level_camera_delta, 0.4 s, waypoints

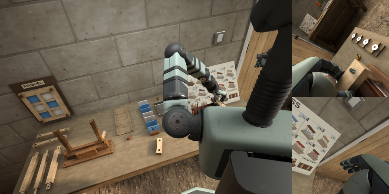R 594 453 744, 0 100 1, 23 -1 97, 81, tips 13 -10 103, 18 89 104, 3 90 105, -11 90 102. L 382 630 701, -2 100 5, -96 0 -27, 25, tips 13 -20 104, 19 -57 105, 5 -57 105, -8 -36 47. Base. Camera 779, -7 61 79, 99 12 0

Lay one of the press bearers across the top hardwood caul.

R500500500499500500500 L501505500499501500486t502480494i500509498m499509497r500500500 B500500500
